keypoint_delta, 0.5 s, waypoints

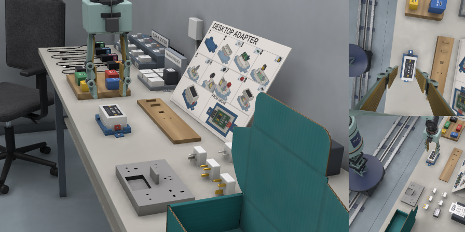R -168 409 1283, 1 100 1, 93 -1 36, 67. Camera 525, 1 35 94, 100 -4 0

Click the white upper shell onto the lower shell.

R464427487475498488523500507
